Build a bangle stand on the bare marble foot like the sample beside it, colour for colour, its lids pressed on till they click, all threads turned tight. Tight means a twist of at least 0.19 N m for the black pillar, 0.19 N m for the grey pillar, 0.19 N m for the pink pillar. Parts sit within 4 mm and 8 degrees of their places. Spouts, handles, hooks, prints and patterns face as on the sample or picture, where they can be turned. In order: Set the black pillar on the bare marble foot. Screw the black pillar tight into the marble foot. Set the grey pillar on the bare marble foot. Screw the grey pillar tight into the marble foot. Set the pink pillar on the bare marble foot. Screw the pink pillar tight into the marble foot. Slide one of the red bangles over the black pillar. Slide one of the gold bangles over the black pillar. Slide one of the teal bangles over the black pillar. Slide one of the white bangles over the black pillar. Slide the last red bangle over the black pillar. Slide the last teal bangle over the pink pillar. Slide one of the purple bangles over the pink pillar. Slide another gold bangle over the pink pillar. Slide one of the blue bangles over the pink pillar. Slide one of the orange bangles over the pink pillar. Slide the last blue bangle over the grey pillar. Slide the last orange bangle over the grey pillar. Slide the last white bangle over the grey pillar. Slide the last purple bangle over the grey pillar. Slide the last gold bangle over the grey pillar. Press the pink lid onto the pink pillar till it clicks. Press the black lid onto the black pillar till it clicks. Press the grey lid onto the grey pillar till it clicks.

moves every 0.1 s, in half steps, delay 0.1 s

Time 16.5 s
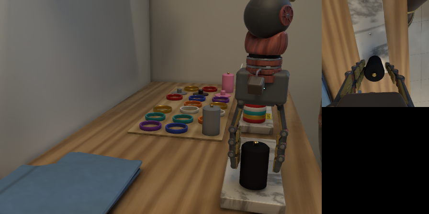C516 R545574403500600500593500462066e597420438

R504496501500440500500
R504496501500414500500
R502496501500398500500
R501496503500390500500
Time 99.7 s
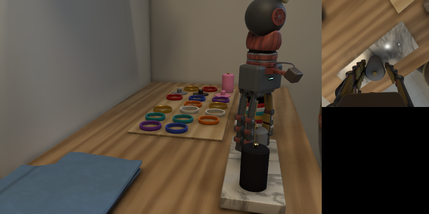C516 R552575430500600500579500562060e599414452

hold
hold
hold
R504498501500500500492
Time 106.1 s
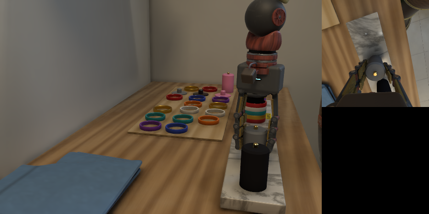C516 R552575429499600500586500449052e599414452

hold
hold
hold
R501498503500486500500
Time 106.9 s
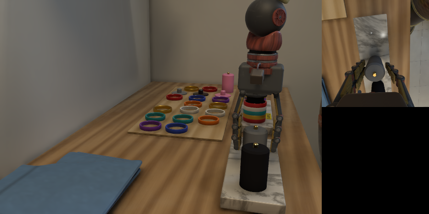C516 R552575429500600500596500473066e599414452

R503496503500402500500
R501496503500410500500
R502496501500424500500
R502498501500448500500
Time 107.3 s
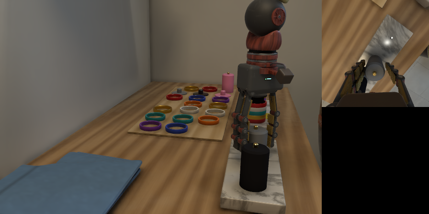C516 R552575430500600500591500541066e599414452

R504498501500476500500
hold
hold
R501496503
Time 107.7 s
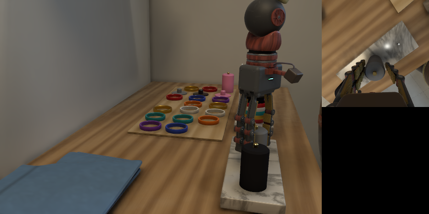C516 R552576429500600500579500561066e599414452

R501496503500500500480
hold
hold
hold
hold
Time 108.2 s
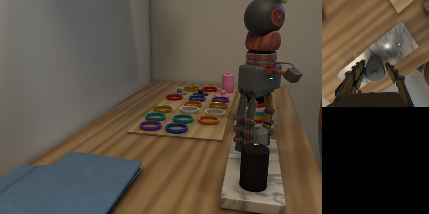C516 R552575430500600500579500561065e599414452

hold
hold
hold
R504496501500500500492
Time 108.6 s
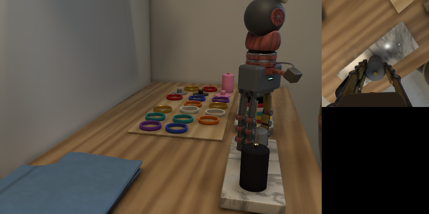C516 R552575429500600500579500561053e599414452

hold
R504496501500514500500
R504496501500540500500
R504496501500566500500
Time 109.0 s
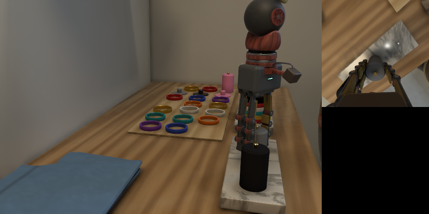C516 R552575429500600500583500555052e599414452

R504496501500584500500
R506496502500594500500
R506496502500598500500
R506496502500592500500
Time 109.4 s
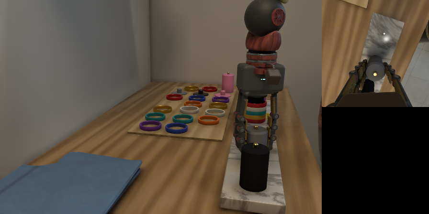C516 R552575429500600500600500496052e599414452

R506496502500578500500
R506496502500556500500
R506496502500528500500
hold
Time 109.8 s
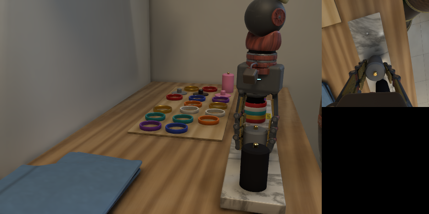C516 R552575429499600500587500451053e599414452

R506496502500506500500
hold
hold
R506496502500504500521
hold
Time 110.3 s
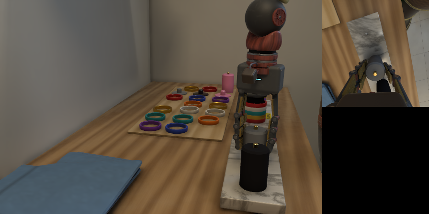C516 R552575429499600500587501450052e599414452

hold
hold
Re484504496
hold
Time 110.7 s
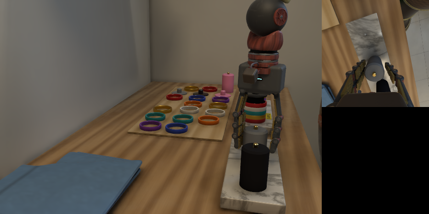C516 R552575429499600500586501449068e599414452

hold
hold
R503488503
R504474501
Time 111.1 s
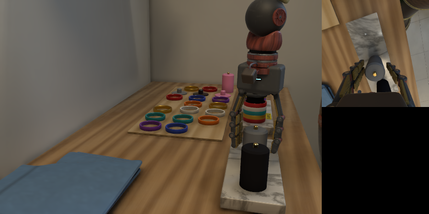C516 R552575430499600500586500448073e599413452

R504452501
R504428501
R499420508500498500500
R497432518500496500500
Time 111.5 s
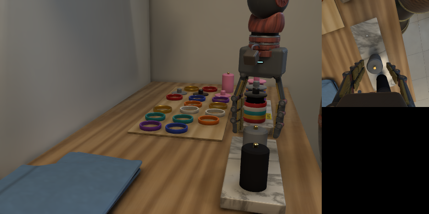C516 R552564429499600500586501449073e604408454

R489454545501492498500
R476472579501486498500
R470488609501484498500
R470496626500484500500
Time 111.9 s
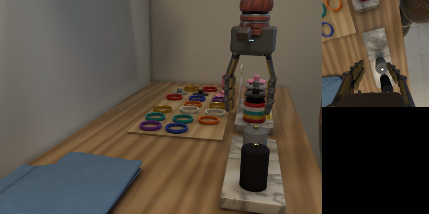C516 R547556445500600499590500457073e608402464

R472500631500482500500
R476500632502482501500
R480500634502482501500
R484502635504482501500
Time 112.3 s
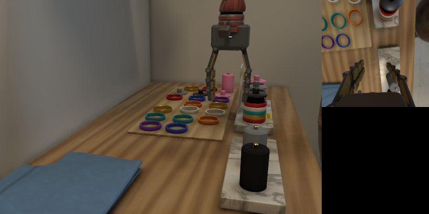C516 R542556469500600498594500467073e605402474

R488502635504482501500
R490502636502482501500
R494502635502482501500
R499502635504482501500
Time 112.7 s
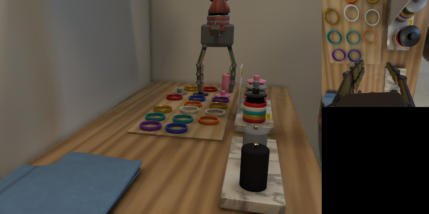C516 R539557498500600498598500480073e603404488

R505502635504482501500
R509500637504482500500
R513502636503482499500
R516502635502482501500
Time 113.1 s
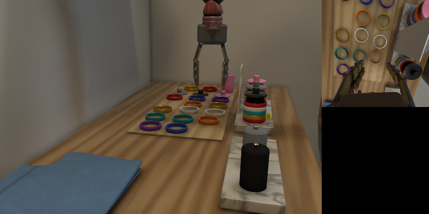C516 R540558527500600499600500493073e602406502

R520502635504482501500
R525500632504482500500
R531502630503482499500
R533502629502482501500
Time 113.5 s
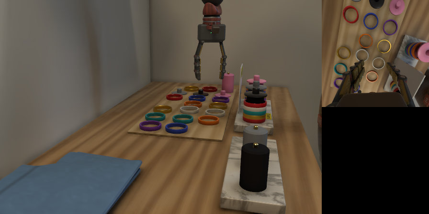C516 R544559555500600498600500507073e603410516

R540502629502482501500
R543500626504482500500
R548500624504482500500
R551502623503482499500
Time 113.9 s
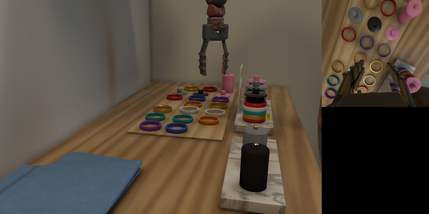C516 R553560583500600498598501520073e607414531

R553502622503484499500
R557502619503484499500
R560500616503482499500
R562500610504482500500
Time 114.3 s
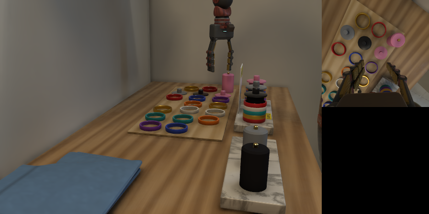C516 R565561609500600498595501532073e612420545

R559504596504482501500
R549506577502482501500
R536508557503486499500
R521506534503490499500
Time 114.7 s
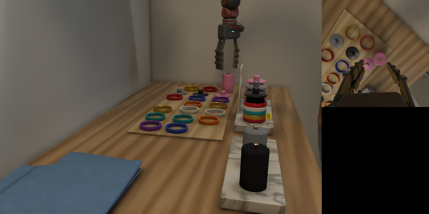C516 R576562629499600498589501545073e617427556

R511502515503494499500
R505496504
R503496499
hold
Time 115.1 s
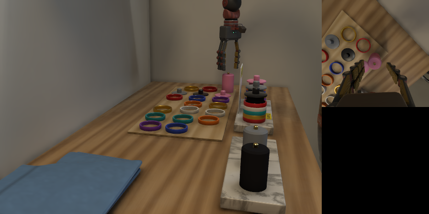C516 R578563632500600499588500548073e618429559

hold
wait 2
R500496494
hold
hold
